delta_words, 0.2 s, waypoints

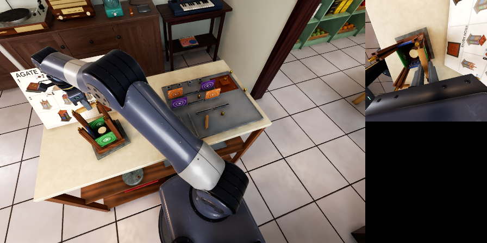R -403 541 433, 2 100 2, -55 -1 84, 13. Base. Camera 757, 0 84 55, 100 0 0

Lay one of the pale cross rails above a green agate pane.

R right 1 down 24 tipnear 1 tipleft 1 close 13 B500500500
